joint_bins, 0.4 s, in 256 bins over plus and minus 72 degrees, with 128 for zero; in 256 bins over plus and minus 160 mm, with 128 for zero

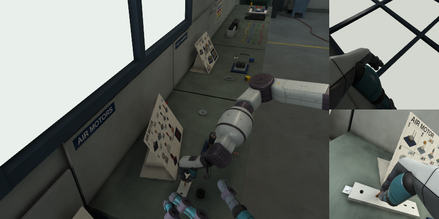R joints 94 26 -103 101 33 -77 101, 729 16 65, 9 1 -100, 98 -20 9, 0, tips 21 46 153, 25 65 155, 8 54 86. L joints 30 26 37 134 49 -49 70, 570 454 601, 79 -59 17, -50 -77 -39, 119, tips 21 14 152, 30 -130 154, 6 -130 154. Torso joints 532. Base. Camera 525 738 1003, 32 -75 -58, -93 -37 -2

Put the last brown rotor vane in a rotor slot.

133 131 131 134 134 118 132 0 128 128 128 128 128 128 128 128 125 128 128 128 128 128 128 128 255 128 128 128 128 128 128 128 128 128 128 128 128 128
